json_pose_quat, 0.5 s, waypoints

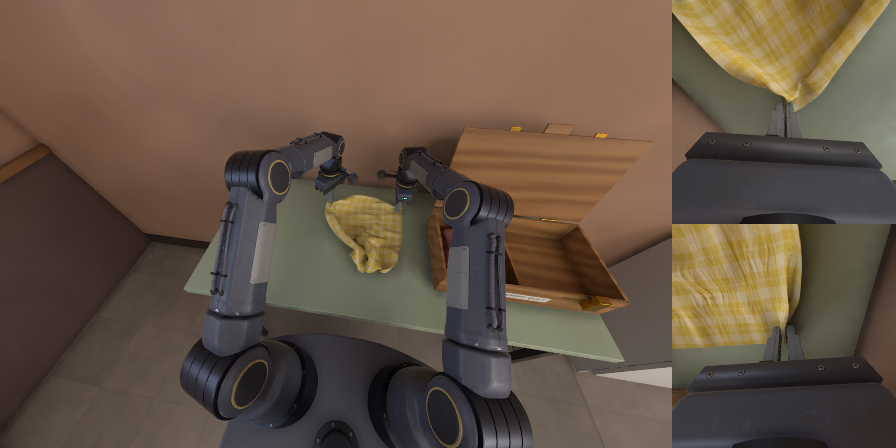R 661 -133 13, 1 0 -100, 100 -1 1, 8. L 627 119 54, 0 0 -100, -85 53 0, 2. Base. Camera 48 12 651, 61 9 -79, 15 -99 0
{"right": {"position": [0.661, -0.133, 0.013], "rotation": [0.003, 0.710, 0.704, 0.004], "gripper": 0.008}, "left": {"position": [0.627, 0.119, 0.054], "rotation": [0.000, -0.484, 0.875, 0.000], "gripper": 0.002}, "base": [0.000, 0.000, 0.000]}

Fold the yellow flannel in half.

{"right": {"position": [0.657, -0.132, 0.022], "rotation": [-0.001, 0.710, 0.704, 0.000], "gripper": 0.006}, "left": {"position": [0.627, 0.121, 0.060], "rotation": [-0.001, -0.516, 0.857, 0.001], "gripper": 0.005}}
